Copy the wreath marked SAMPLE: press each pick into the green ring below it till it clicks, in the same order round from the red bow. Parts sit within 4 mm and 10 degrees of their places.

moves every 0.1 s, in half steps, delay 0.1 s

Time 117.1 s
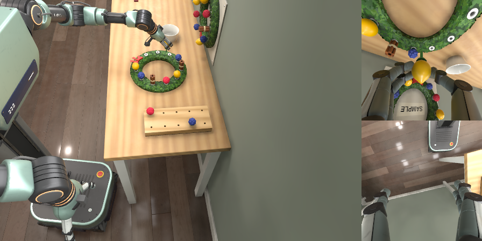C556 R441678292500600500508500600126t500425646i512574647m488574647e380571274 L492722526545582536438500578029t500524645i512477646m488478646e386674508

hold
hold
hold
hold
hold
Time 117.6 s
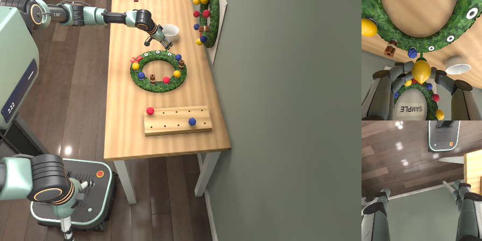C556 R441678293500600500508500600126t500425646i512574647m488574647e380571274 L492722526545582536438500578029t500524645i512477646m488478646e386675508

hold
hold
hold
L498500501
hold
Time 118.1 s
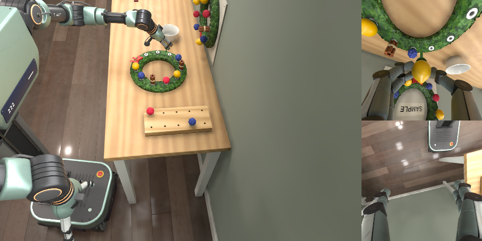C556 R440678293500600500508500600126t500425646i512574647m488574647e380571274 L492722526545582536438500578029t500524645i512477646m488478646e386675508

L497498499
hold
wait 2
L502502515
L507510533502500499500
L512522549503500498500
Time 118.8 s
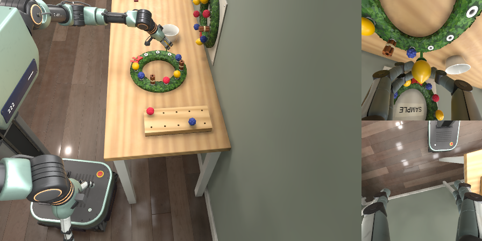C556 R440678293500600500508500600126t500425646i512574647m488574647e380571274 L493724530545582536438499578029t500524645i512477646m488478646e387675507

L514530557505500497500
L513542555505500497500
L509546541
L504544523
L499536507502500499500
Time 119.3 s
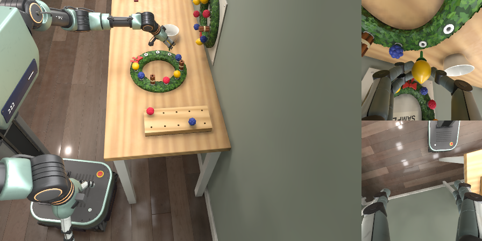C556 R440678293500600500508500600126t500425646i512574647m488574647e380571274 L496735541546580538438498578029t500524645i512477646m488478646e391680502

L497526499
L496524498
L497520499
L499520498
L499512498
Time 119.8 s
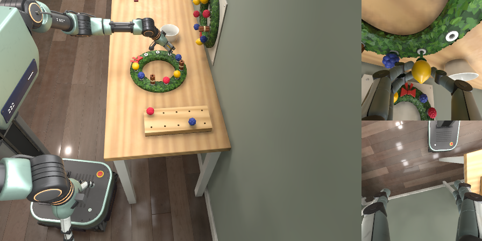C556 R440678293500600500508500600126t500425646i512574647m488574647e380571273 L496741541546580539438498578029t500524645i512477646m488478646e392683500

hold
hold
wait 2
L497512499
L497526499
L497530499
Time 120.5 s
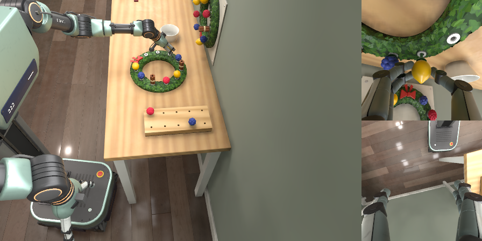C556 R440678293500600500508500600126t500425646i512574647m488574647e380571274 L496744542546580539438498578029t500524645i512477646m488478646e393685497

L499522498
L495520496
L495522496
hold
hold
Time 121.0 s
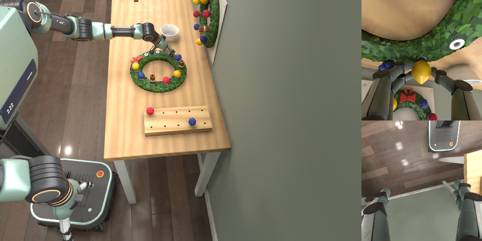C556 R440678292500600500508500600126t500425646i512574647m488574647e380571274 L496747542547579540438498578029t500524645i512478646m488478646e395686496

hold
hold
L494508497
L494498497
L494494497
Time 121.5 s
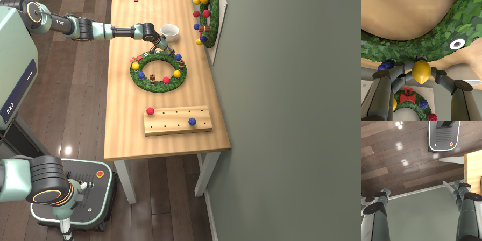C556 R440678293500600500508500600126t500425646i512574647m488574647e380571274 L496747542546579539438497578029t500524645i512478646m488478646e394685496

L495490496
hold
L495490496
hold
hold
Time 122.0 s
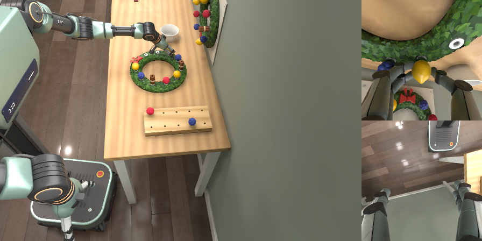C556 R440678293500600500508500600126t500425646i512574647m488574647e380571273 L496746542546580539438498578029t500524645i512477646m488478646e394685497

hold
L496498498t500478491i500517494m500517494
L496500498t500492498i500506499m500506499
L496500498t500501500i500499500m500499500
Lt500502500i500498500m500498500
